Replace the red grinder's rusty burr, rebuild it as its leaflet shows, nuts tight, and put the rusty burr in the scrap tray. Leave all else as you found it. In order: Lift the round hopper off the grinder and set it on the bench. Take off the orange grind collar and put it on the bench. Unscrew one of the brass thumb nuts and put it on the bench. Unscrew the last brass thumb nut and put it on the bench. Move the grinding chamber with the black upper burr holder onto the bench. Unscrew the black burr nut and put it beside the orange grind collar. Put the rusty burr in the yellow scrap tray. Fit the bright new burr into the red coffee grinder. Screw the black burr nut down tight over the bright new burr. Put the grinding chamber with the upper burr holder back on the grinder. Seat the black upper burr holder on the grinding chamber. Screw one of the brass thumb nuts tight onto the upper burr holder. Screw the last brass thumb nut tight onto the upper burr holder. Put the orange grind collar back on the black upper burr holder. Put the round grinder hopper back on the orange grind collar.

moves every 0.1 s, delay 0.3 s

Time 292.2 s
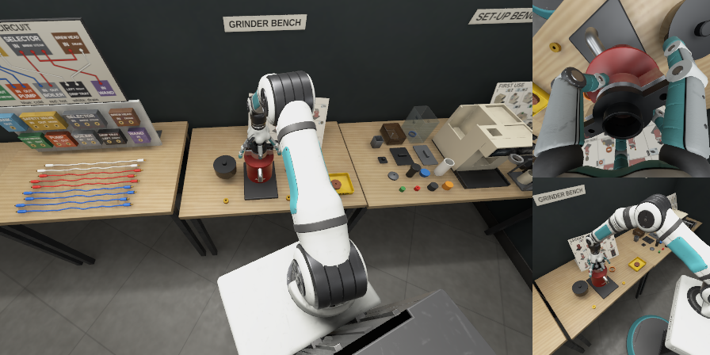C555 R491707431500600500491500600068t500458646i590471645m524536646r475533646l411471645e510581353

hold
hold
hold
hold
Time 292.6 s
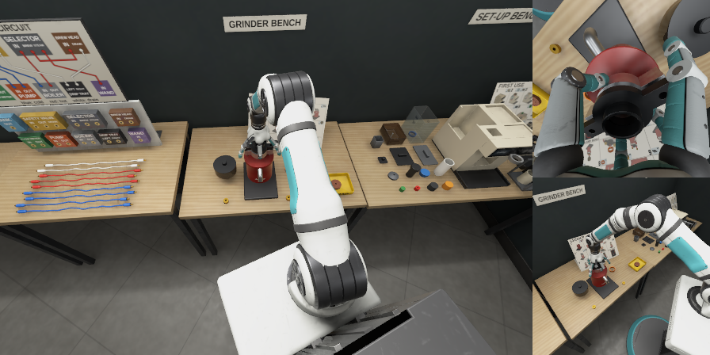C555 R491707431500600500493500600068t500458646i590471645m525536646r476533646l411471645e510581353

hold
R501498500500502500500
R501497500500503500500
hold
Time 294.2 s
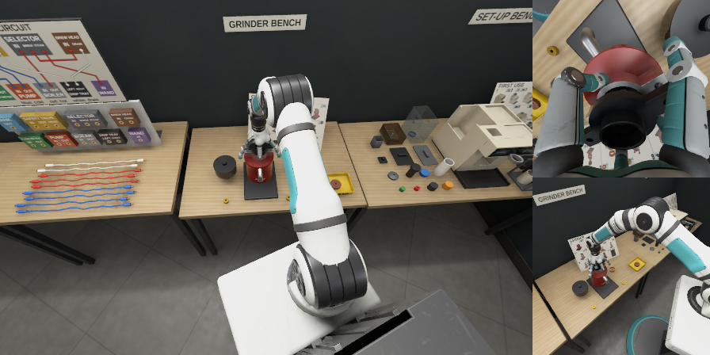C555 R491710432500600500495500600068t500458646i590471645m526535646r477533646l411471645e510583354

R501494498
hold
hold
hold
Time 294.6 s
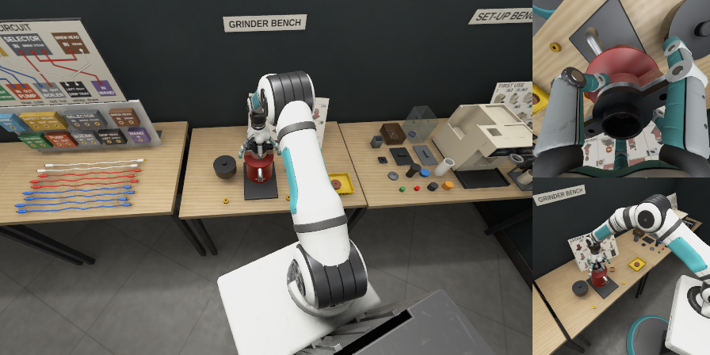C555 R491706431500600500490500600068t500459646i590471645m524536646r475533646l411471645e510581353

R501498499500502501500t501531486m481469484r515483492
R501498500500503501500
R501499500500502500500
R501499499
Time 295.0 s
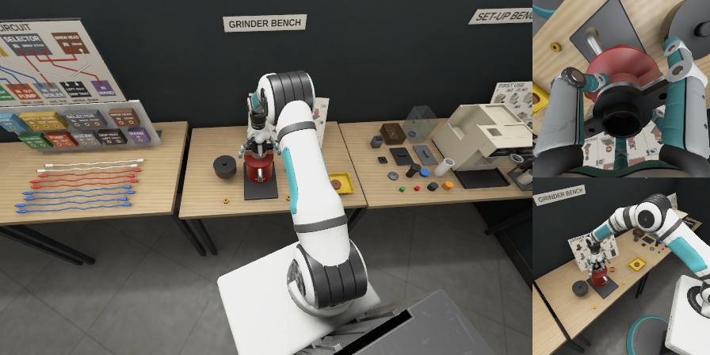C555 R491706431500600500491500600069t500459646i590471645m524536646r475533646l411471645e510580353

hold
hold
hold
R501498499500501500500
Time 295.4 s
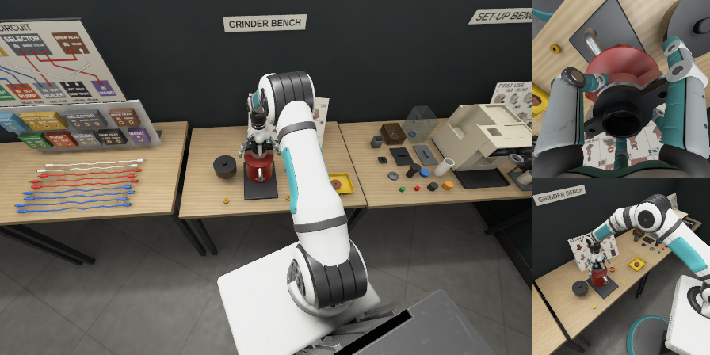C555 R491706431500600500493500600069t500459646i590471645m525536646r476533646l411471645e510581353

R501498500500502500500
R501498499500502500500
R500499499
R500503499
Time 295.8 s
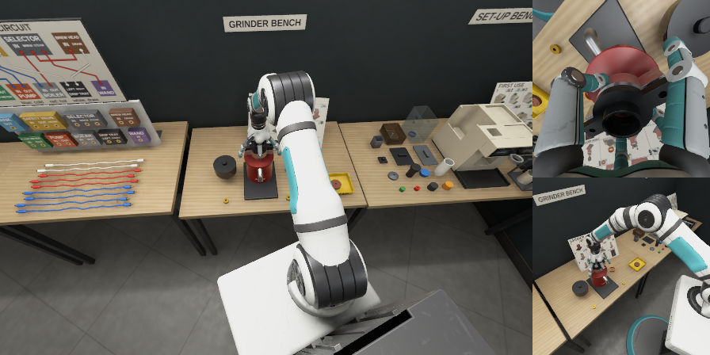C555 R491706431500600500494500600069t500459646i590471645m525536646r476534646l411471645e510581353

R501507499
R501507499
R501504499
hold
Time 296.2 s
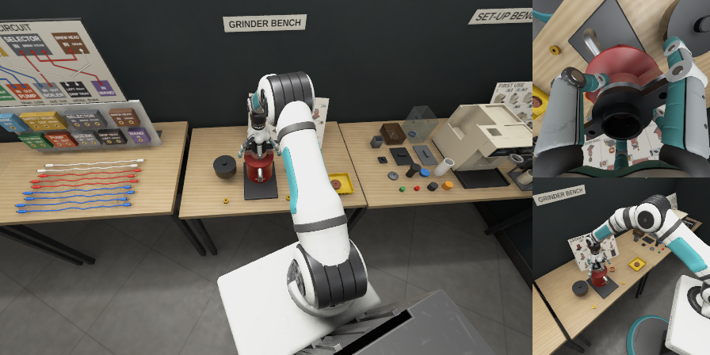C555 R491708431500600500494500600069t500459646i590471645m526536646r476534646l411471645e510581353

hold
hold
R501495499500499500500
R501492498500497500500
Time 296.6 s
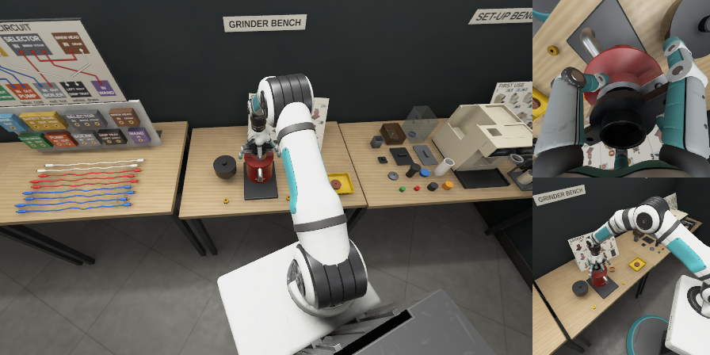C555 R491710431500600500495500600069t500459646i590471645m526536646r476534646l411471645e510583354

R501490498500497500500
R501491498500497500500
R501494498
R501496498
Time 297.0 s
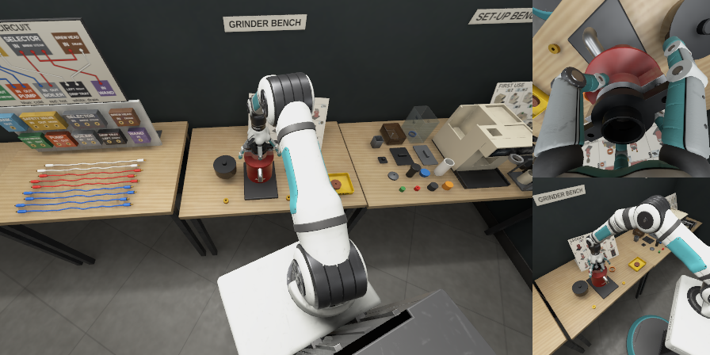C555 R491708431500600500492500600068t500459646i590471645m525536646r476533646l411471645e510582353

hold
hold
R501498499500501501500t501531486m481468484r515484493
R501498499500503501500
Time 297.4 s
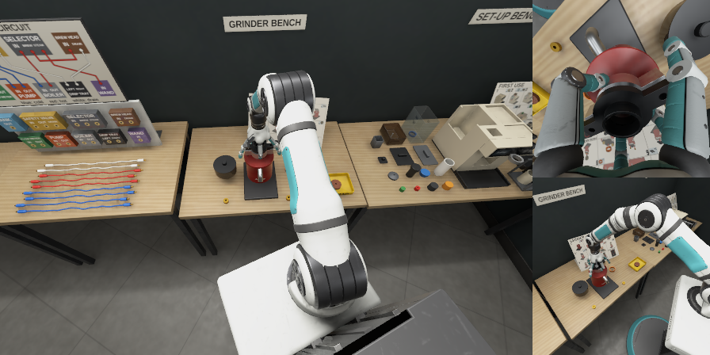C555 R491706431500600500490500599069t500459646i590471645m524536646r475533646l411471645e510580353

hold
hold
hold
hold
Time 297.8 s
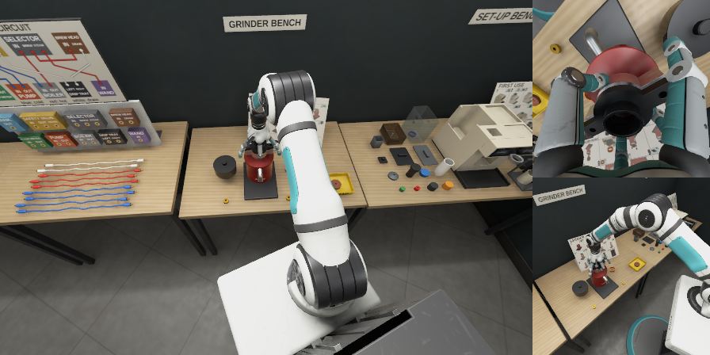C555 R491706431500600500493500600069t500459646i590471645m525536646r476534646l411471645e510580353

hold
R501498500500502500500
R501498501500503500500
hold
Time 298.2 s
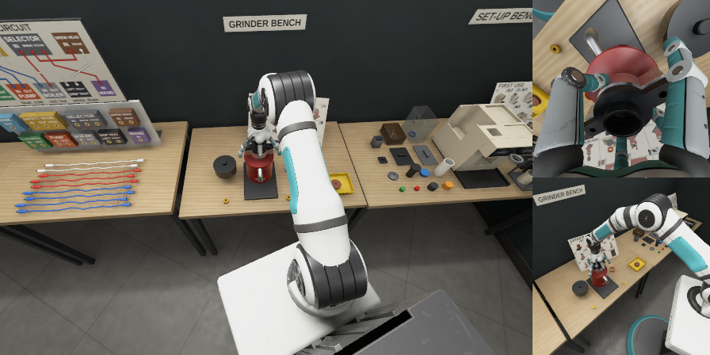C555 R491706431500600500492500600069t500459646i590471645m525536646r476534646l411471645e510580353

R500499500500501500500
R500503500
R500508500
R501507500
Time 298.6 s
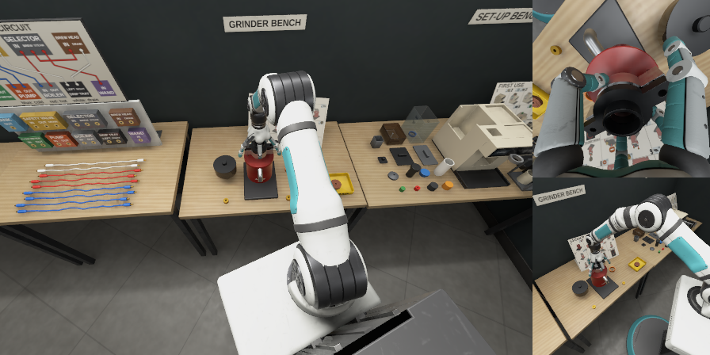C555 R491706432500600500495500600068t500458646i590471645m526535646r477534646l411471645e510581353

R501503500
R501500500
hold
hold
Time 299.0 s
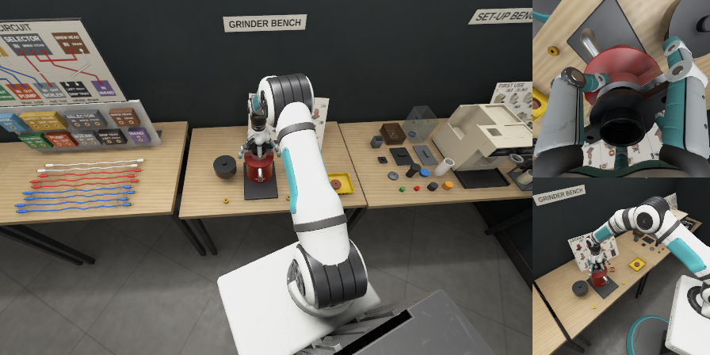C555 R491709432500600499495501600068t500458646i590471645m526535646r477534646l411471645e510582354

Rt501531486r512483493
R501499500t501524490m484476489r509487495
R501498500t500509498m494491498r503496499
Rt500499500m500500501r500501500
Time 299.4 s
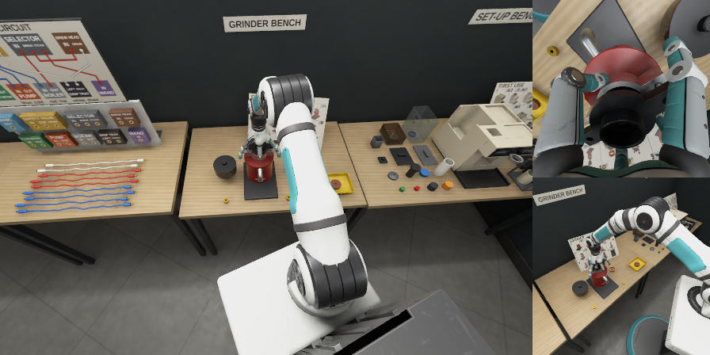C555 R491709432500600499495500600068t500458646i590471645m526535646r477534646l411471645e510583354

Rm500501500
Rm500501500r500501500
Rt500501499r499501500
Rt500499500m501502500r498502500
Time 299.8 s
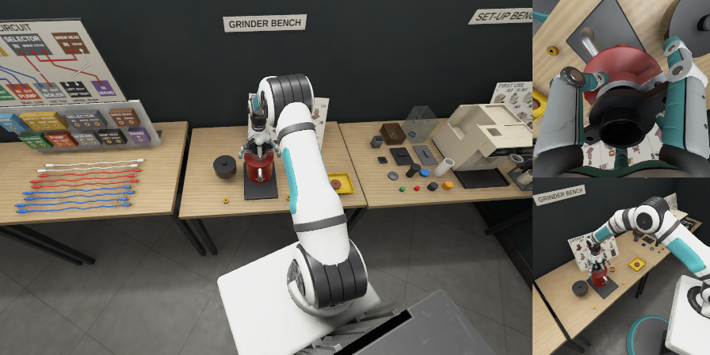C555 R491709432500600500495500600072t500456647i590471645m527536647r476534646l411471645e510583354

Rt500494500i508497496m504505499r495506500l492498496
Rt500490500i513496492m505508499r493508500l487496493
Rt500492500i513496492m504505500l487496492
Rt500496500i513496491m501502500l487496491
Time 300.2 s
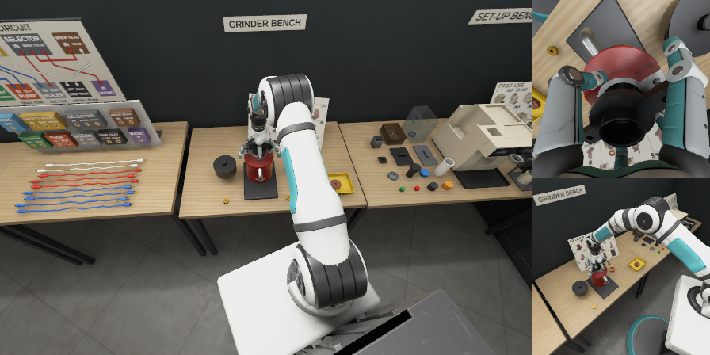C555 R491709432500600500495500600075t500454646i590471645m528538647r475536646l410471645e510583354

R501497499t500501500i510497493r499501500l489496492
R501489499t500501500i508497493m499499500l492497493
R501481499500499500500l495498496
R501478499i502499498
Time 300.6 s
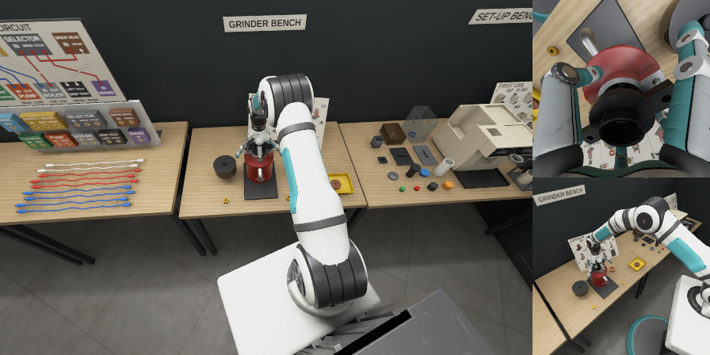C555 R491709432500600500495500600092t500446646i606466635m532544646r469543646l394466635e510583354

R500480499i502499498
R500488499
Ri503499497
hold
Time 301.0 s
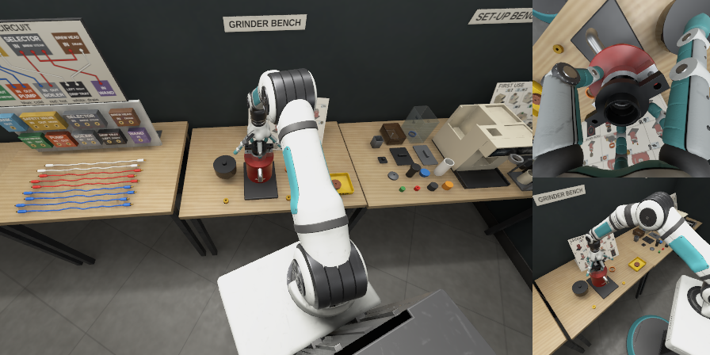C555 R491702432500600500494500600091t500447646i610464632m531543646r469543646l387463629e510579352

Rt500502500m499499500r501499500
Rt500505500m497496500r503496500
Rt500508500m495493500r505493500
Rt500510500m494491500r506491500
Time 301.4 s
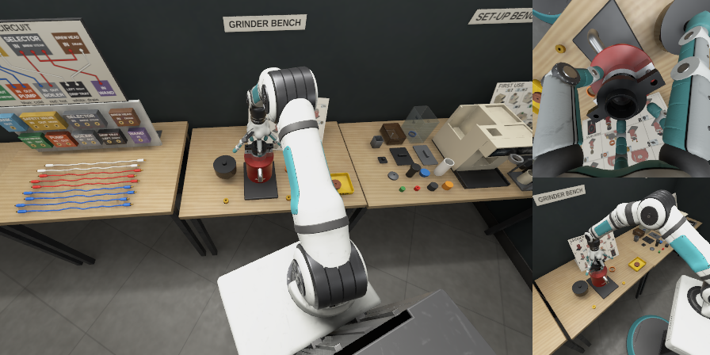C555 R491700432500600500494500600090t500447646i610464631m531543646r469543646l387463629e510577351

Rt500511500m493491500r506491500
R501499500t500505499i501500499m497497499r502497499l501500501
Rt500510497i499501501m495494498r504494498l503501503
Rt500516494i496501503m492489496r508490496l506502505
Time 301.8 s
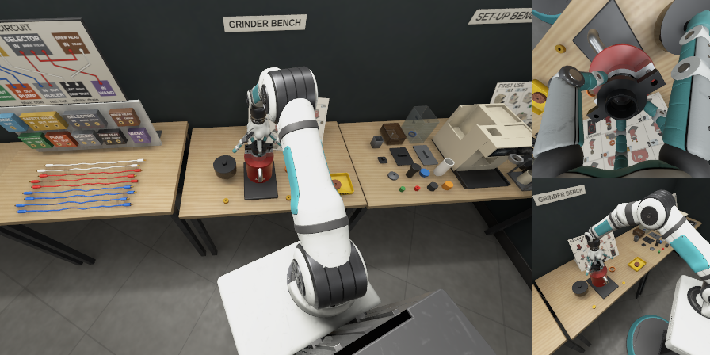C555 R491700432500600499494501600072t500456647i611464631m526536647r474536646l387463629e510577351

R501499499t500517494i494502505m492488495r508488496l507502506
Rt500518494i495502504m491485495r509487496l506502505
Ri497501502l506502505
Ri498501501l506502505
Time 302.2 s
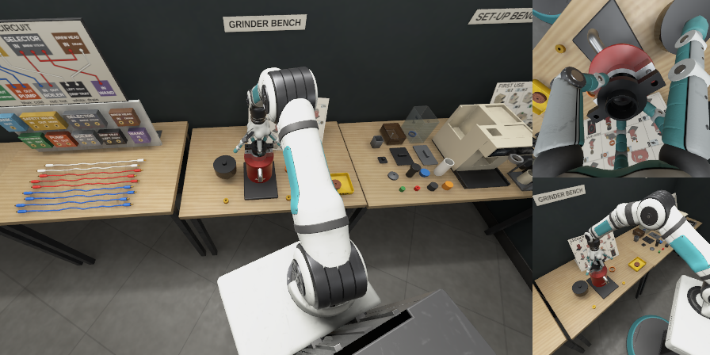C555 R491700432500600499494501600069t500458646i606466635m525535646r475535646l392465633e510577351

hold
hold
hold
hold
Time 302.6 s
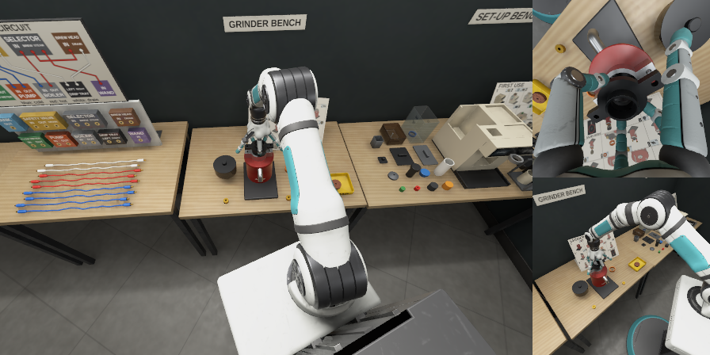C555 R491700432500600500494500600069t500458646i597469642m525535646r476534646l399467639e510577351

R501498499
hold
hold
R500498499
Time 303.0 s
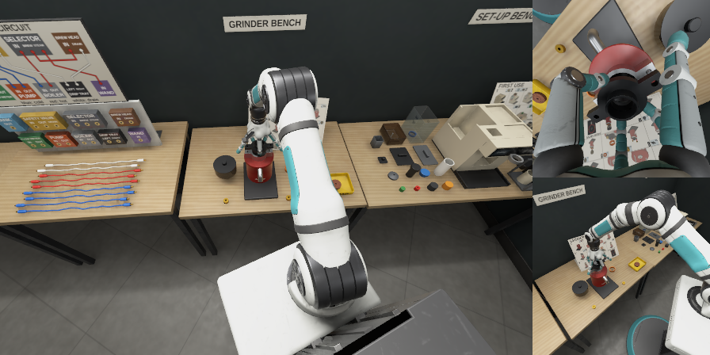C555 R491700432500600500494500600069t500458646i596469643m525535646r476534646l400467640e510577351

R500497499501499500500
R499497498
hold
R500499498
